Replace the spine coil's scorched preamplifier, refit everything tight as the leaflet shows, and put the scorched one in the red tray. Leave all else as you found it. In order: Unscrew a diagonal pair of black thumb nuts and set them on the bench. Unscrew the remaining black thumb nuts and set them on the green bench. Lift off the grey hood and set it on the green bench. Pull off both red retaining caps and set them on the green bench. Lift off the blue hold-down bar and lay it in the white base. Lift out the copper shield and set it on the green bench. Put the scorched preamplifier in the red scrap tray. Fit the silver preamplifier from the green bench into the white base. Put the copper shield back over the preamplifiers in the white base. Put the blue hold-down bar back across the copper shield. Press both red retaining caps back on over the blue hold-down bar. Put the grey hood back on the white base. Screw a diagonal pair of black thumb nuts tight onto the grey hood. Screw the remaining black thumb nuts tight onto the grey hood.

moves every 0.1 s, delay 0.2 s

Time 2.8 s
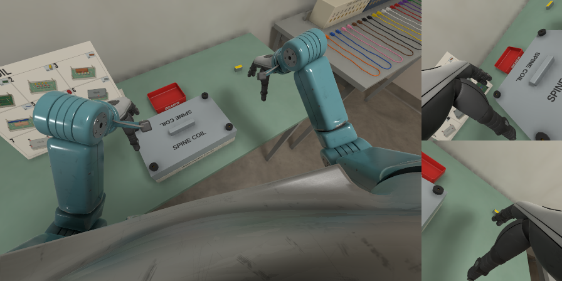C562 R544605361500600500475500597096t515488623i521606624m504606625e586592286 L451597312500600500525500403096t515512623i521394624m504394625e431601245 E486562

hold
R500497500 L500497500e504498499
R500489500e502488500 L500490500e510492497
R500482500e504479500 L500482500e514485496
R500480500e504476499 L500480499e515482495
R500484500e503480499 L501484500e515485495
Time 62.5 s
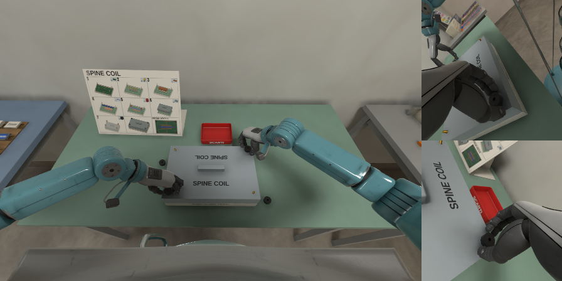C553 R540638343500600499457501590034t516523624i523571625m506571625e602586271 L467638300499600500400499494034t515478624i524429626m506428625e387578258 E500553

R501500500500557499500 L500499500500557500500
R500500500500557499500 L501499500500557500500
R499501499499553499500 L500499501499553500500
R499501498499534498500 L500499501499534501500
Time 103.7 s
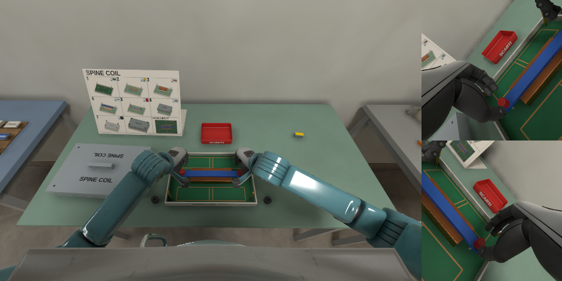C553 R532641322500600500480500598034t515522625i524571625m507571625e600594260 L475640322500600500478500402033t515478624i524429626m507429625e425606243 E500553

R500508500
L500503499
hold
hold
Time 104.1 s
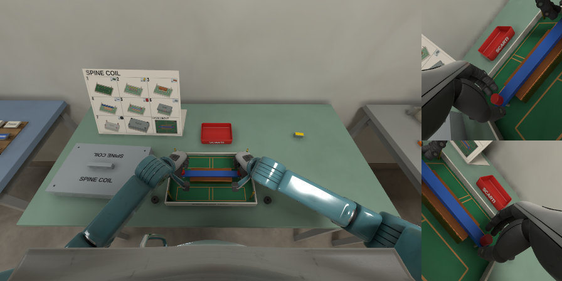C553 R532645322500600500480500598034t515522625i524571625m507571625e599595258 L475645322500600500478500402033t515478624i524429626m507429625e425607242 E500553

hold
Rt500507500i500495500m500495500 Lt500495500i500506500m500505500
hold
Rt500507500i500495500m500495500 Li500507500m500505500
Rt500506500i500495500m500495500 Lt500496500i500507499m500505500
Rt500505500i500495500m500495500 Lt500496500i500507499m500505500
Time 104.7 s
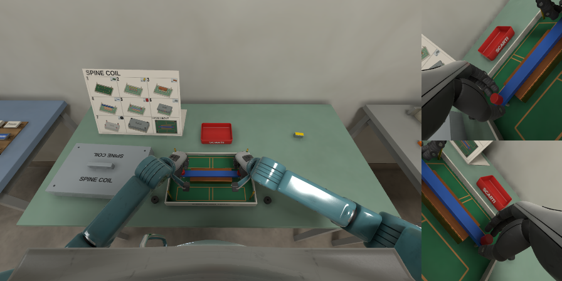C553 R532645322500600500480500598029t515525625i524569625m507569625e599595258 L475645322500600500478500402029t515475624i524432626m507431625e425607241 E500553

Rt500506500i500495500m500495500 Lt500496500i500506500m500505500
Rt500501499i500495500m500495500 Lt500496500i499500500m500505500
Ri500495500m500499500 L500500500t500496500i500499500m500501500
Rt500504499i500499500m500498499 Lt500499500i500503499m500501499
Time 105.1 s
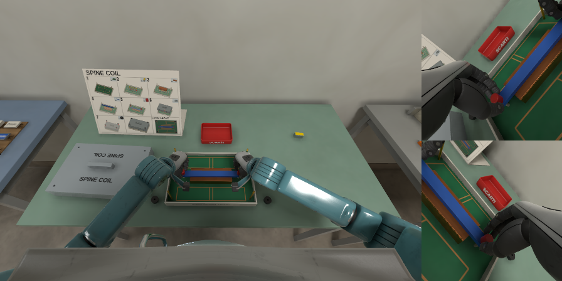C553 R532645322500600500480500598016t515532625i524562625m507562626e599595258 L475645322500600500478500402016t516470624i524439626m507438625e425607242 E500553

Rt501515496i499496498m499495497 Lt500491497i499509498m499505497
Rt502524493i498492497m499490496 Lt501483494i498513496m499510496
Rt502525491i498490496m499489495 Lt502479492i498513495m499511495
R500498500t502524491 L500498500t501484495i498510497m500508497
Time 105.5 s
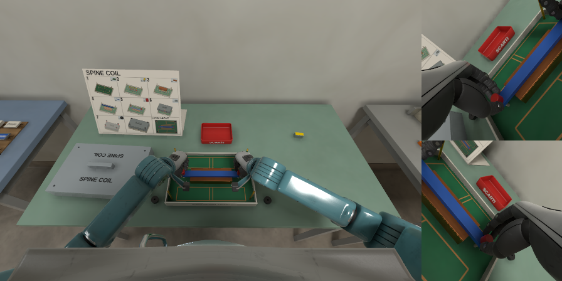C553 R532645322500600500480500598013t515532625i524560626m507561625e599595258 L475645322500600500478500402013t516468624i524440626m507439625e425607242 E500553

R500494500t503526489i497488495m499488494 L500494500
R500490501t503526489 L500490500t501483494i497510496m500508496
R500486501 L500486500t502481492i497512495m499510495
R500490500 L500490500t502480492
